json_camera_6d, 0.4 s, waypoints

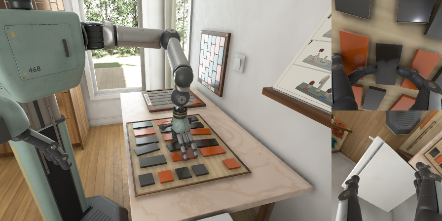R -239 115 292, 0 90 44, 50 -38 78, 126, tips 0 -75 145, 23 74 147, 0 74 147, -23 74 147. L 61 155 840, 2 90 43, -40 -39 83, 43, tips 0 32 129, 23 -99 132, 0 -29 130, -23 -101 130. Base. Camera 520, 0 -90 -44
{"right": {"position": [-0.239, 0.115, 0.292], "rotation": [-0.866, -0.219, 0.450, 0.500, -0.379, 0.778], "gripper": 0.126, "thumb": [0.000, -0.075, 0.145], "index": [0.023, 0.074, 0.147], "middle": [0.000, 0.074, 0.147], "ring": [-0.023, 0.074, 0.147]}, "left": {"position": [0.061, 0.155, 0.840], "rotation": [-0.918, 0.185, -0.350, -0.396, -0.392, 0.831], "gripper": 0.043, "thumb": [0.000, 0.032, 0.129], "index": [0.023, -0.099, 0.132], "middle": [0.000, -0.029, 0.130], "ring": [-0.023, -0.101, 0.130]}, "base": [0.000, 0.000, 0.000]}

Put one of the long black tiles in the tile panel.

{"right": {"position": [-0.238, 0.115, 0.292], "rotation": [-0.866, -0.218, 0.450, 0.500, -0.379, 0.778], "gripper": 0.126, "thumb": [0.000, -0.075, 0.145], "index": [0.023, 0.074, 0.147], "middle": [0.000, 0.074, 0.147], "ring": [-0.023, 0.074, 0.147]}, "left": {"position": [0.062, 0.119, 0.834], "rotation": [-0.920, 0.182, -0.347, -0.392, -0.401, 0.828], "gripper": 0.028, "thumb": [0.000, 0.025, 0.128], "index": [0.023, -0.095, 0.135], "middle": [0.000, -0.021, 0.128], "ring": [-0.023, -0.092, 0.137]}, "base": [0.000, 0.000, 0.000]}
